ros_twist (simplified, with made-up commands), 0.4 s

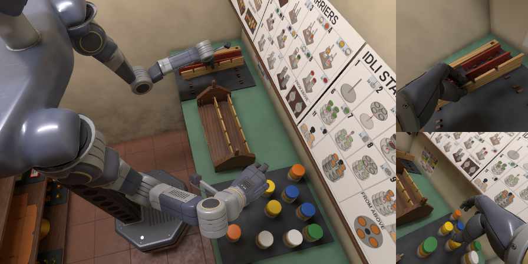R 480 -264 242, 32 20 -93, 80 48 37, 71, tips 15 4 125, 23 90 126, 6 90 125, -10 40 66, -21 39 60. L 533 424 77, 21 0 -98, -1 -100 0, 2, tips 15 -38 124, 23 -55 126, 6 -55 126, -10 -40 64, -21 -39 58. Base. Camera 308 -485 944, 6 52 -85, 97 -22 -6

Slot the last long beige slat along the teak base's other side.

right_twist: {linear: {x: 0.000, y: 0.000, z: 0.000}, angular: {x: 0.00, y: 0.00, z: 0.00}}
right_gripper: {position: 0.072}
right_thumb: {thumb_x: 0.000, thumb_y: 0.000, thumb_z: 0.000}
right_index: {index_x: 0.000, index_y: 0.000, index_z: 0.000}
right_middle: {middle_x: 0.000, middle_y: 0.000, middle_z: 0.000}
right_ring: {ring_x: 0.000, ring_y: 0.000, ring_z: 0.000}
right_little: {little_x: 0.000, little_y: 0.000, little_z: 0.000}
left_twist: {linear: {x: -0.043, y: -0.031, z: 0.208}, angular: {x: -0.17, y: -0.08, z: -0.40}}
left_gripper: {position: 0.000}
left_thumb: {thumb_x: 0.000, thumb_y: 0.000, thumb_z: 0.000}
left_index: {index_x: 0.000, index_y: 0.005, index_z: 0.000}
left_middle: {middle_x: 0.001, middle_y: 0.005, middle_z: -0.002}
left_ring: {ring_x: 0.000, ring_y: 0.000, ring_z: -0.007}
left_little: {little_x: 0.002, little_y: -0.001, little_z: -0.003}
cmd_vel: {linear: {x: 0.000, y: 0.000}, angular: {z: 0.000}}
